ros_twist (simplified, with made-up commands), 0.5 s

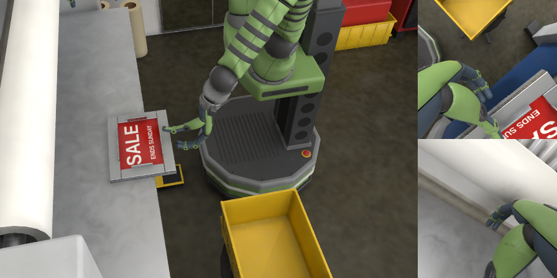R 660 81 1181, 0 0 -100, 100 0 0, 118, tips 15 -28 141, 23 110 144, 6 110 144. L 483 516 951, 88 -11 -46, 44 -14 88, 62, tips 15 -2 145, 23 -79 143, 6 -79 144. Camera 549 1367 1930, -13 -64 -76, -98 21 -1

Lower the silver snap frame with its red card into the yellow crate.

right_twist: {linear: {x: 0.000, y: 0.000, z: 0.000}, angular: {x: 0.00, y: 0.00, z: 0.00}}
right_gripper: {position: 0.118}
right_thumb: {thumb_x: 0.000, thumb_y: 0.000, thumb_z: 0.000}
right_index: {index_x: 0.000, index_y: 0.000, index_z: 0.000}
right_middle: {middle_x: 0.000, middle_y: 0.000, middle_z: 0.000}
left_twist: {linear: {x: 0.002, y: 0.000, z: -0.003}, angular: {x: -0.05, y: 0.01, z: 0.09}}
left_gripper: {position: 0.062}
left_thumb: {thumb_x: 0.000, thumb_y: 0.000, thumb_z: 0.000}
left_index: {index_x: 0.000, index_y: 0.000, index_z: 0.000}
left_middle: {middle_x: 0.000, middle_y: 0.000, middle_z: 0.000}
